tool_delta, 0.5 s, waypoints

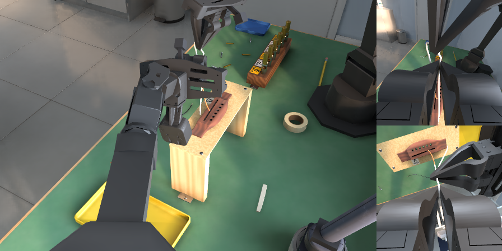R 21 359 583, -34 94 3, -61 -20 -77, 0. L 29 393 571, 43 29 86, 90 -15 -40, 0. Camera 672, 0 70 71, 100 0 0

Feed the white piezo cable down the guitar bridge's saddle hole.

R500500500500500500499 L500500500
